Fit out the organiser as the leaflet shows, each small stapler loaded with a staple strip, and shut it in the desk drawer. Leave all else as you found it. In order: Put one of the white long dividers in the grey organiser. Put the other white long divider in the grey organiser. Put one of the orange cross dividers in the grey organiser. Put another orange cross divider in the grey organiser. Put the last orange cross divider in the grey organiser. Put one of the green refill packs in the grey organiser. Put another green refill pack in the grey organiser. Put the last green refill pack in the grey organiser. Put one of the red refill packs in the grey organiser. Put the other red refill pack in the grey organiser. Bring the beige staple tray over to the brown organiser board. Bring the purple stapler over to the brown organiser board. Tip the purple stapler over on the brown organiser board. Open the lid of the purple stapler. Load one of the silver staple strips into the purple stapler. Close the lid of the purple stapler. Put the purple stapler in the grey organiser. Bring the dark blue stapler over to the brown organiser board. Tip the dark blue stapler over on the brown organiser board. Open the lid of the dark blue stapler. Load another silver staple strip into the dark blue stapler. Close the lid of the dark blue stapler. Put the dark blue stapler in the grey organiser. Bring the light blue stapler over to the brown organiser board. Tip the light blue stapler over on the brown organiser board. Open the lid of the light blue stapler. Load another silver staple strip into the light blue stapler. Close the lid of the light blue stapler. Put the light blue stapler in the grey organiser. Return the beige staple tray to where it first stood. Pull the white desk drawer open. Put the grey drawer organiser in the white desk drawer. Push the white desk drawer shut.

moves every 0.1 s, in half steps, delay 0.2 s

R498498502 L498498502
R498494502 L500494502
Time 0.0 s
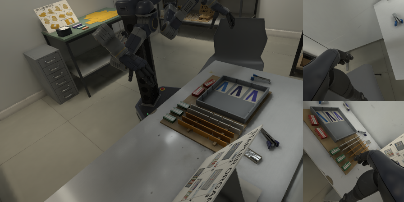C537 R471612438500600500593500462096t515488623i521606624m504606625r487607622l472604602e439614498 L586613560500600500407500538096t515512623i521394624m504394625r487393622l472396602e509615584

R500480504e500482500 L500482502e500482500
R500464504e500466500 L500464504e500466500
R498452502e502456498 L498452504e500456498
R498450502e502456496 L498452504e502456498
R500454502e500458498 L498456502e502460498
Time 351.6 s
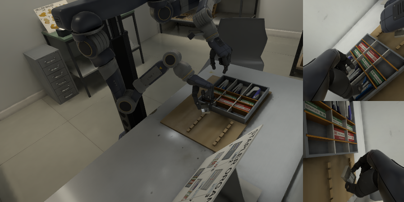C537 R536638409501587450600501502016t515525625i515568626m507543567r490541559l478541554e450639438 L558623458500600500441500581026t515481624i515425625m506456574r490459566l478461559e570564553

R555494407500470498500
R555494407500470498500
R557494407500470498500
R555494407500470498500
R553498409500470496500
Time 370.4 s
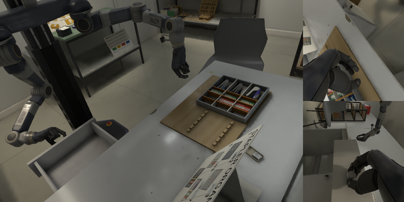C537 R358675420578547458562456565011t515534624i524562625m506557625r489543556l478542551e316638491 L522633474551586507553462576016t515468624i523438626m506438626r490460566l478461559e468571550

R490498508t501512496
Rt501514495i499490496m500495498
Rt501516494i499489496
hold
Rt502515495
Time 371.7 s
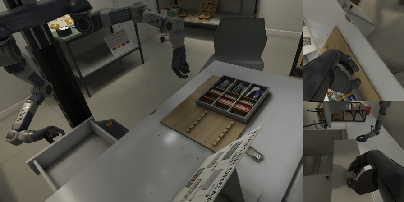C537 R357675421578547457562456565010t515534624i524561625m507557625r489543556l478542551e316638492 L522633474551586507553462576016t515468624i523438626m506438626r490460566l478461559e468571550

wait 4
Rt501512496i498491497m499497499
Rt500505499i499497499m500499500
Rt500499500i500501500m500501500
Rt500498500i500502500m501502500
Rt500497500i500503500m500503500
Rt500496500i500504500m500504500
Rt500491500i500509500m500514499r500499502l500500502
Ri500506500m500511500r500498506l501498505
Rr500499504l501496505
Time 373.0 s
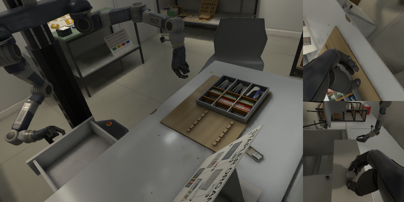C537 R357675421577547457562456565024t515527624i524568625m507565625r490542556l478542551e316638492 L522633474551586507553462576016t515468624i523438626m506438626r490460566l478461559e468571550

Rl501498504
R496498502r501498503l500500503
R480486514r501498504l500501503
R460476526502498500500r500499503l500500502e482490520
R468480520r500500502e468488518
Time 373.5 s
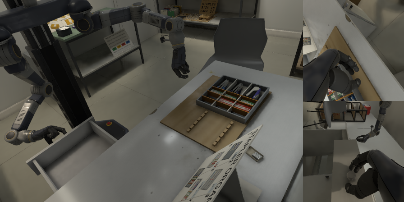C537 R356675422578547457562456565034t515522624i524571625m507572625r490540563l478539558e316638492 L522633474551586507553462576016t515468624i523438626m506438626r490460566l478461559e468571550

Re464490510
R498500500r500501501e464492504
Re464492504
R498500500i499500500e464490504
R514486510496502504500t500505500i499495500m500495500e466480520
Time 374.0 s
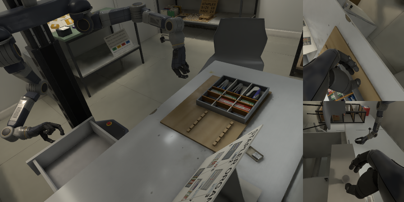C537 R351672425578547459562456565034t515522624i524571625m507572625r490540565l478539559e306634496 L522633474551586507553462576016t515468624i523438626m506438626r490460566l478461559e468571550

R546460525494504510500e475464548
R570442535492506514500i500495500m500494500e469450560
R580436539490506516500t500504500i500496500m500495500e461446554
R583436541490506514500t500504500i500496500e465450542
R582438539490506514500t500501500i500499500m500499500e466458528
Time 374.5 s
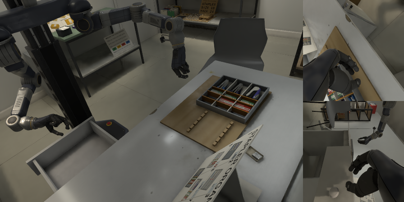C537 R363663431572552454567465565023t515527624i523566625m507565626r490540566l478539559e299627505 L522633474551586507553462576016t515468624i523438626m506438626r490460566l478461559e468571550

R584442533492506516500t501504499i500498500m500497499l501500500
R586450527496504516500t500502500i500499500m500499500
R590460517498502516500t500505499i500497499m500497499
R594472505502500518500t501510497i499495498m499495498r500500497l500500498
R594480497506498520500t500499500i500501500m500501500r500500501l500500501
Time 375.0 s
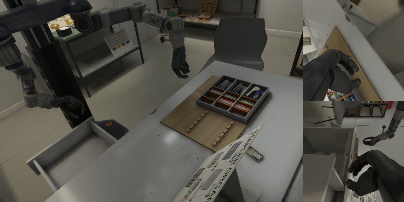C537 R387649440561560447575480564015t515532624i523562625m507562625r490540566l479539559e291619509 L522633474551586507553462576016t515468624i523438626m506438626r490460566l478461559e468571550

R596484493506498520500r500500501l500500501
R594486493506500520500t499494502i501503501
R590486493504500520500
R588488493504498520500
R588490493506498520500
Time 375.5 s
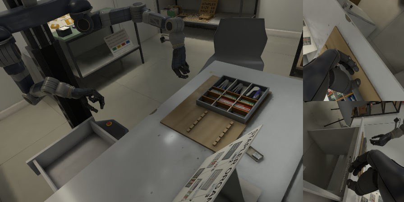C537 R415644439547573451577493564016t515531624i524562625m507562625r490540566l479539560e312642473 L522633474551586507553462576016t515468624i523438626m506438626r490460566l478461559e468571550

R592488493506500520500e610480357
R596486493506500520500
R596484495506498520500
R596484493506498520500
R598484495506498520500
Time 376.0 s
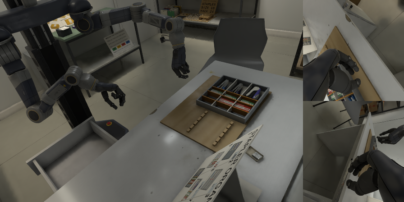C537 R439642438533583455577504564016t515531624i524562625m507562625r490540566l479539560e336639441 L522633474551586507553462576016t515468624i523438626m506438626r490460566l478461559e468571550

R598484493506498520500
R594484493506500520500
R590486495506500518500
R582488495506498514500
R550490497504498508500
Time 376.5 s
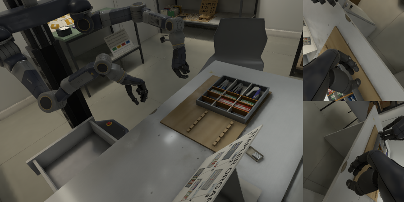C537 R468638437513591461574517565016t515531624i524562625m507562625r490540566l479539560e372613430 L522633474551586507553462576016t515468624i523438626m506438626r490460566l478461559e468571551

hold
hold
hold
hold
hold
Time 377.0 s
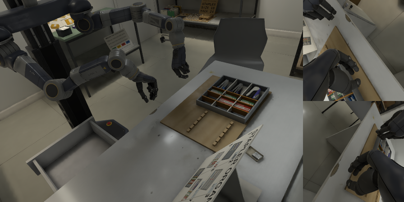C537 R474637436510592462573519566016t515531624i524562625m507562625r490540566l479539560e379606432 L522633474551586507553462576016t515468624i523438626m506438626r490460566l478461559e468571551

B502501500
B508505500
B517511500
B526517500
B535522501
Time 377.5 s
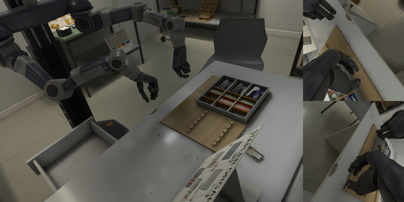C537 R478636436511592462573519566016t515531624i524562625m507562625r490540566l479539560e383606431 L525632474551586507553462576016t515468624i523438626m506438626r490460566l478461559e473571549

B542526501
B547530501
R498498500 B549532501
B551533501
B551532501
